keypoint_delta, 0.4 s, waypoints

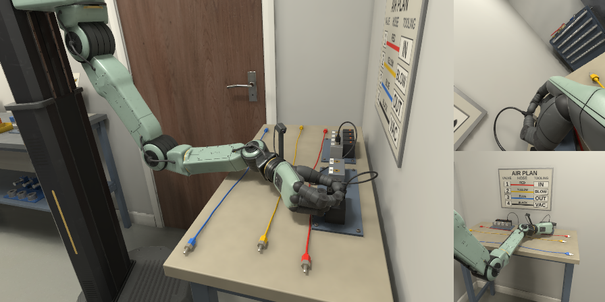R 214 341 514, 91 14 -40, -40 0 -91, 0, tips 23 42 129, 25 69 131, 8 54 76, -13 51 67. Camera 411, -4 39 92, 100 9 0

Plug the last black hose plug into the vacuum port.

R497506502500501499500501499t502520489i503481488m500500500r500499501
